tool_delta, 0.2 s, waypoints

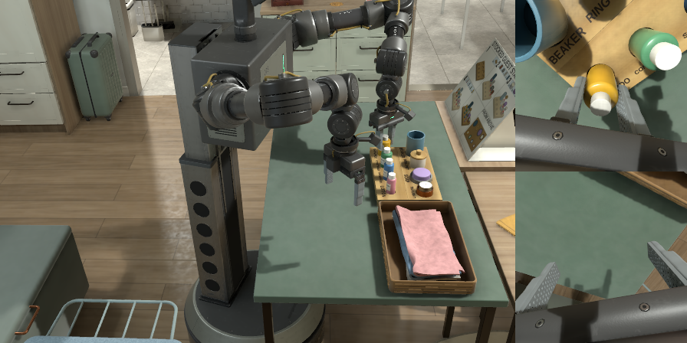R 169 888 1206, 0 100 0, 52 0 -85, 110. L 362 1011 1624, 0 100 0, -86 0 -52, 38. Base. Camera 1081, -3 56 83, 100 6 0

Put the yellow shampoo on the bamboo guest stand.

R500500500 L500500502500500500497 B500500500
